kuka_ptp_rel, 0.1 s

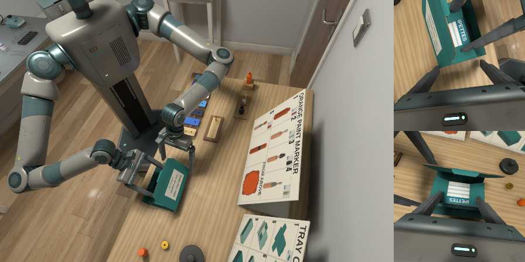R joints 44 50 -51 125 -134 73 32, 614 -200 51, 55 30 -78, 49 -87 1, 108. L joints 74 14 -83 98 -111 77 13, 595 -89 39, 14 -29 -95, -93 -36 -2, 128. Torso joints 641. Base. Camera 975 -212 867, -44 30 -84, 69 72 -10

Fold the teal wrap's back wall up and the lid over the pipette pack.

R: PTP_REL {A1 0.02, A2 -0.03, A3 -0.01, A4 0.01, A5 -0.02, A6 0.05, A7 0.02}
R: GRIP(107.8)
L: PTP_REL {A1 -0.76, A2 0.64, A3 0.20, A4 1.24, A5 -1.45, A6 -1.06, A7 1.12}
